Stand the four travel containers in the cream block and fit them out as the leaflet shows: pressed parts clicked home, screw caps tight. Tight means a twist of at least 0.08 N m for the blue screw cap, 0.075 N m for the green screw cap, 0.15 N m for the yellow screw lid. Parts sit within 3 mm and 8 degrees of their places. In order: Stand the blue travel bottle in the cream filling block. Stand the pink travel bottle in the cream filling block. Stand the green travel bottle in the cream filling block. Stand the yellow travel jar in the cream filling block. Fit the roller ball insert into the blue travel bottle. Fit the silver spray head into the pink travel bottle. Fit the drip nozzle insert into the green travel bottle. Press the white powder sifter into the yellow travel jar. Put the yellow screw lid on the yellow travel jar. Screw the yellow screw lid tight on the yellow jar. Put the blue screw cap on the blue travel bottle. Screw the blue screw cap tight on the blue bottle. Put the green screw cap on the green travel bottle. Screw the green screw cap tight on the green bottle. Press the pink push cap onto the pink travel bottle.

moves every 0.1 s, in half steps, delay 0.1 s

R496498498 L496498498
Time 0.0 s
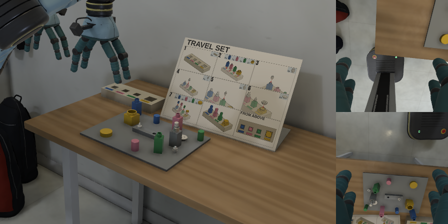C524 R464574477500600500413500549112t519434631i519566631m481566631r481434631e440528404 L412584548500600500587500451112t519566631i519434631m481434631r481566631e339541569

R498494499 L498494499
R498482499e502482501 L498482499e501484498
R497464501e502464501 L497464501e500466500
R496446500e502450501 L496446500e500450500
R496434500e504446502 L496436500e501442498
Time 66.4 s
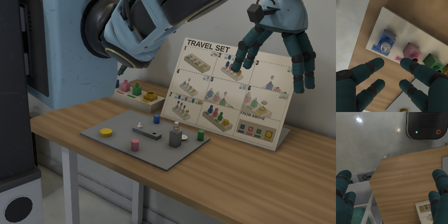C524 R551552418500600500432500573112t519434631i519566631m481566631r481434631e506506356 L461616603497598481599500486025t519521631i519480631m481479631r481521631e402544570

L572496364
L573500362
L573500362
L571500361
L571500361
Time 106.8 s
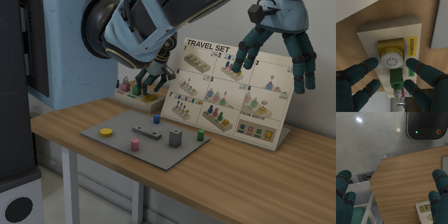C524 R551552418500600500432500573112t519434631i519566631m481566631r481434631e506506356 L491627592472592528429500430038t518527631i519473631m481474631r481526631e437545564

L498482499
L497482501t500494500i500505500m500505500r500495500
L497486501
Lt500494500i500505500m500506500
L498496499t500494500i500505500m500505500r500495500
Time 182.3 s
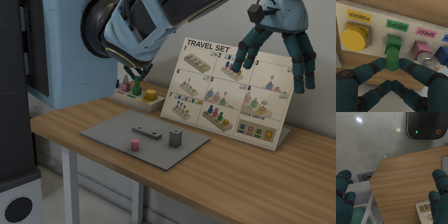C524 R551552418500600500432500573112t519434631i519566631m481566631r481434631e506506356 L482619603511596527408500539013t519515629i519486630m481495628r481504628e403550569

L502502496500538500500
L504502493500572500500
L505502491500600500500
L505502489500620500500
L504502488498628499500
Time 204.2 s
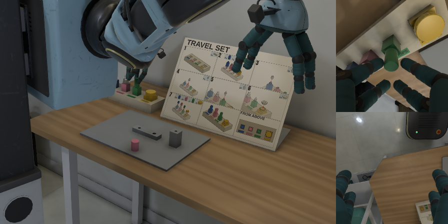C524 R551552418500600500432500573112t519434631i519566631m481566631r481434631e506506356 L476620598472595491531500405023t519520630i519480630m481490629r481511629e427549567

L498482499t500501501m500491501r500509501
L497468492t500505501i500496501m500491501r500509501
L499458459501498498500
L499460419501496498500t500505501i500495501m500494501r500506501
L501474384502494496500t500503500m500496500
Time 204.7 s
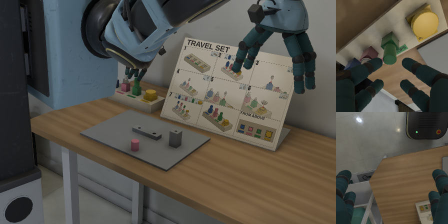C524 R551552418500600500432500573112t519434631i519566631m481566631r481434631e506506356 L477615594472596491531500405030t519523631i519477631m481478631r481522631e422546568

L501492366500492496500
L502508360499492497500
L501518357499490497500
L502522355499490497500
L502524355500490496500
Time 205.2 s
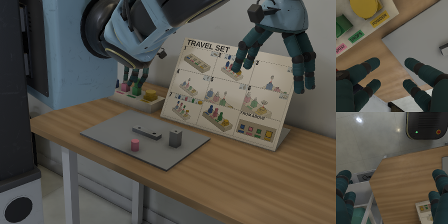C524 R551552418500600500432500573112t519434631i519566631m481566631r481434631e506506356 L478614569475596492536501407034t519525631i519475631m481475631r481525631e416547569

L502524355498490495500
L500524354498490495500
L501524357498490495500
L501524357500490496500e547524483
L501522357500490496500e556526479
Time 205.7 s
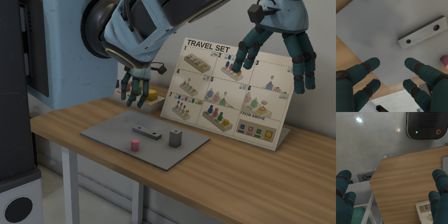C524 R551552418500600500432500573112t519434631i519566631m481566631r481434631e506506356 L479619538479597491542501409034t519525631i519475631m481475631r481525631e420552568

L501522357500490496500e563526474
L501520370e561532468
L500518390499494497500
L501512420
L500508446
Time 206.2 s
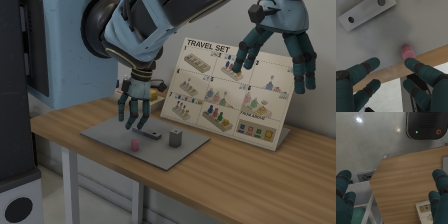C524 R551552418500600500432500573112t519434631i519566631m481566631r481434631e506506356 L481624507482598491548501412034t519525631i519475631m481475631r481525631e435559561

L498504472
hold
hold
hold
L496510503
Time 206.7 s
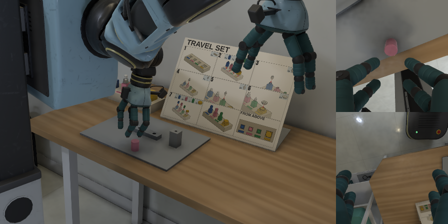C524 R551552418500600500432500573112t519434631i519566631m481566631r481434631e506506356 L481625502482598491548500413034t519525631i519475631m481475631r481525631e437560560

L495520504
L496532503
L496536503
L497536501
L497532501
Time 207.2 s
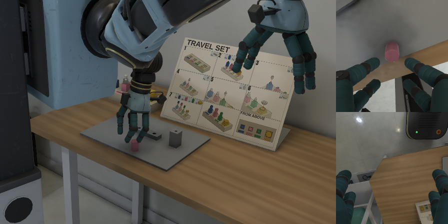C524 R551552418500600500432500573112t519434631i519566631m481566631r481434631e506506356 L481631502482598490548500413034t519525631i519475631m481475631r481525631e436563559

L498526499
L498520499
hold
hold
hold
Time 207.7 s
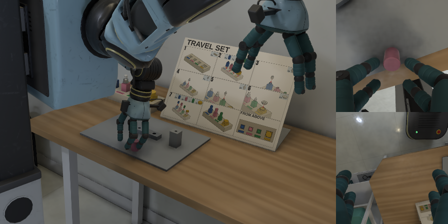C524 R551552418500600500432500573112t519434631i519566631m481566631r481434631e506506356 L481635502482598490548500412034t519525631i519475631m481475631r481525631e436564558

L497500501t500495500i500507500m500505500r500494500
Lt500496500i500505499m500504500r500495499
Lt500489497i500519494m500518495r500481494
Lt500496500i500506500m500504500r500495500
Lt500499501i500500501m500503501r500497501
Lt500502501i500497501m500500502r500501502
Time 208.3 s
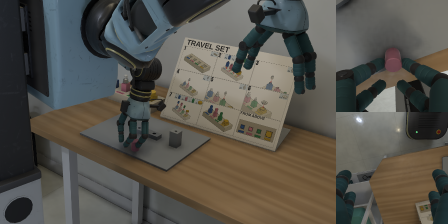C524 R551552418500600500432500573112t519434631i519566631m481566631r481434631e506506356 L481636502482598491548500412020t519520630i519484630m481485629r481513629e436564558

Lt500496498i500508497m500506498r500495498
Lt500484493i500525488m500522489r500478489
Lt500473488i500539477m500535478r500465478
Lt500473486i500539474m500532477r500467477
Lm500527481r500473481
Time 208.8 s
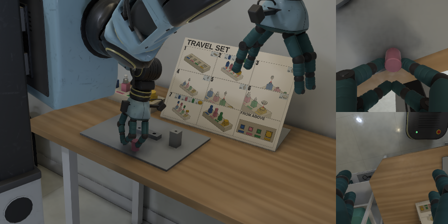C524 R551552418500600500432500573112t519434631i519566631m481566631r481434631e506506356 L481636502482598491548500413017t519518630i519485630m481494626r481505626e436564558

L498494499t500474487i500539474
L498488499
L498478499
L497472501
L497470501
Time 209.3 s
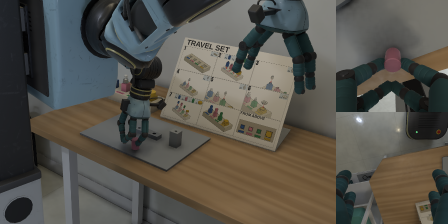C524 R551552418500600500432500573112t519434631i519566631m481566631r481434631e506506356 L481633502483598491548500413016t519517629i519485630m481495626r481504626e436563559

L497474501
L497482501
hold
hold
hold
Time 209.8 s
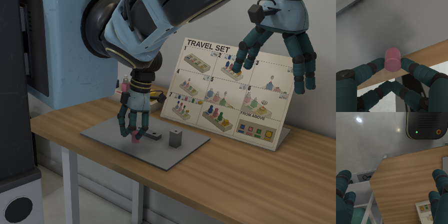C524 R551552418500600500432500573112t519434631i519566631m481566631r481434631e506506356 L481629503482598491548500413016t519517629i519485630m481495626r481504626e436562559

L495496513
L493492532
L489486566
L484480597
L481474621
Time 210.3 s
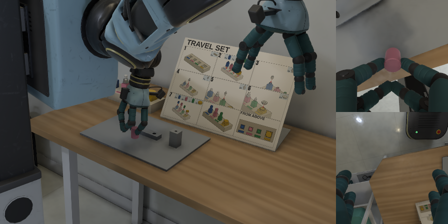C524 R551552418500600500432500573112t519434631i519566631m481566631r481434631e506506356 L480628509483598490548500412016t519517629i519485630m481495626r481504626e433560561

L479472629
L480470631
L479470633
L479472633
L479472633
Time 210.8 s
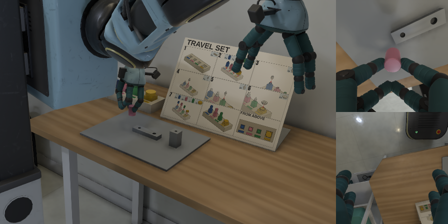C524 R551552418500600500432500573112t519434631i519566631m481566631r481434631e506506356 L475621540483598490548500413016t519517629i519485630m481495626r481504626e413551569

L479472633
L479470633
L479470633
L480470631
L480470631
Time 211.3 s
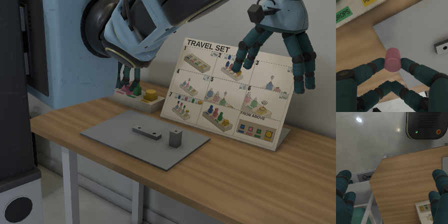C524 R551552418500600500432500573112t519434631i519566631m481566631r481434631e506506356 L471615567483598490548499413016t519517629i519485630m481495626r481504626e406547569

L480470631
L480472631
L481476625
L484484611
L486494589503500499500
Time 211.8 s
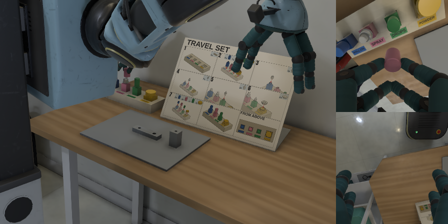C524 R551552418500600500432500573112t519434631i519566631m481566631r481434631e506506356 L466609595483598489549499413016t519517629i519485630m481495626r481504626e406545570

L490504560t499475488i501540473
L493510535
L497510514
hold
hold
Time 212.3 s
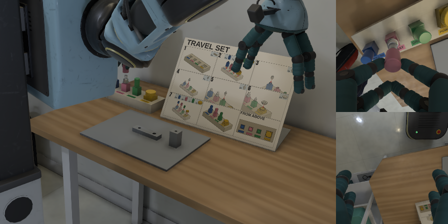C524 R551552418500600500432500573112t519434631i519566631m481566631r481434631e506506356 L464611606483598490549500413016t518517629i519485630m481495626r481504626e410545570

hold
L500506500
L502512501
L502518501
L501520498
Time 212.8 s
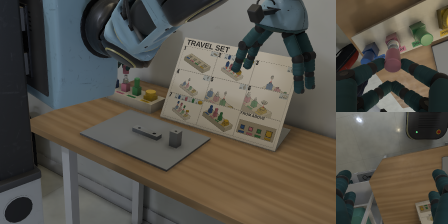C524 R551552418500600500432500573112t519434631i519566631m481566631r481434631e506506356 L464612606483598490549500413016t518517629i519485630m481495626r481504626e410545570

L499522497
L499522497
L498520499
L498518499
L498516499
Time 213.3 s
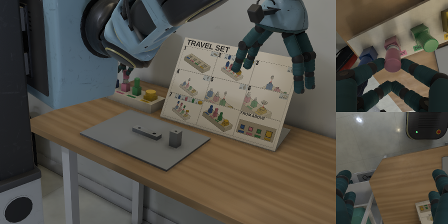C524 R551552418500600500432500573112t519434631i519566631m481566631r481434631e506506356 L465617606483598490549500413016t518517629i519485630m481495626r481504626e412547569

L498514499
L498512499
L498512499
L498512499
L498512499
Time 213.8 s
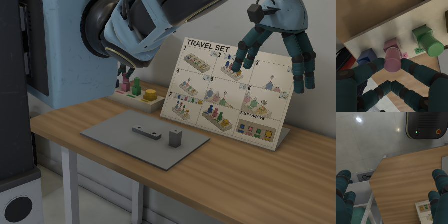C524 R551552418500600500432500573112t519434631i519566631m481566631r481434631e506506356 L465620606483598491549500413016t518517629i519485630m481495626r481504626e412548569

L498514499
L498514499
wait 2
L497508501
L497502501
L498496499
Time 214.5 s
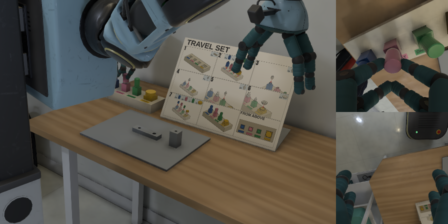C524 R551552418500600500432500573112t519434631i519566631m481566631r481434631e507506356 L465620606484598491549500413016t518517629i519485630m481495626r481504626e412549569

L498492499e505492503
L498490499e505490503
L498490499
hold
hold
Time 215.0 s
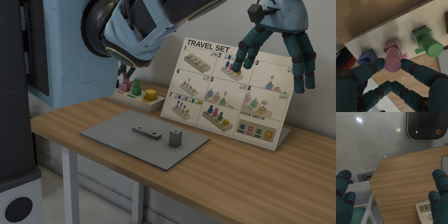C524 R551552418500600500432500573112t519434631i519566631m481566631r481434631e506506356 L465619606483598491549500413016t518517629i519485630m481495626r481504626e412547569

hold
L498498499
hold
hold
L499502497i499540472
L499506497t501481492i499532481m500521487r500479486
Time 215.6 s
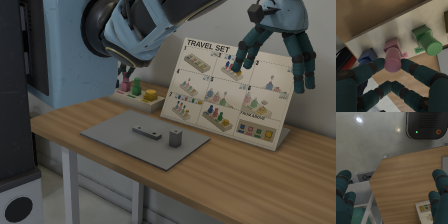C524 R551552418500600500432500573112t519434631i519566631m481566631r481434631e506506356 L465619606483598490549500413016t518517629i519485630m481495626r481504626e412547569

Lt500493498i500512495m500508496r500492496
L498504499t500501500i500499500m500499500r500501500
Lt499503500i500497500m500497500r500503500
Lt500504500i500496500m500496500r500504500
hold
